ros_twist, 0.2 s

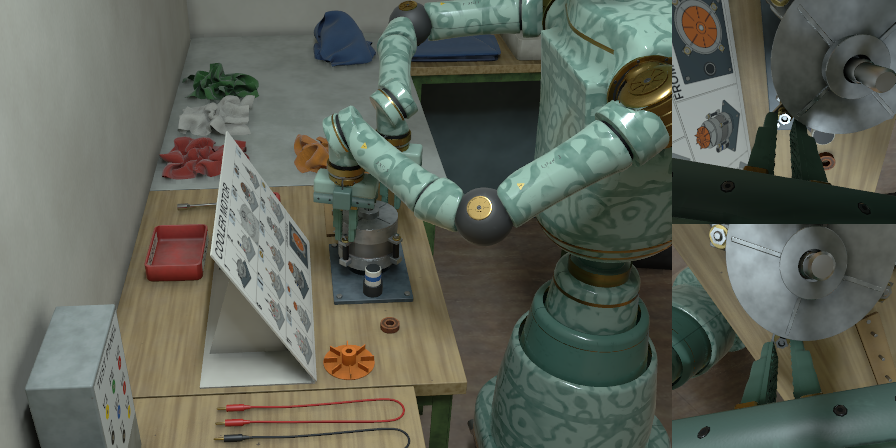R 436 -31 118, -1 1 -100, 96 -27 -1, 14. L 536 78 118, 1 -1 -100, -96 27 -2, 14. Base. Camera 634 1358 946, -5 -84 -53, -100 7 -1

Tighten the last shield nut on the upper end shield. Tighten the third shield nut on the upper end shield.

right_twist: {linear: {x: 0.000, y: 0.000, z: 0.000}, angular: {x: 0.00, y: 0.00, z: 0.00}}
right_gripper: {position: 0.014}
left_twist: {linear: {x: 0.002, y: 0.001, z: 0.003}, angular: {x: 0.00, y: 0.00, z: 0.00}}
left_gripper: {position: 0.014}
cmd_vel: {linear: {x: 0.000, y: 0.000}, angular: {z: 0.00}}
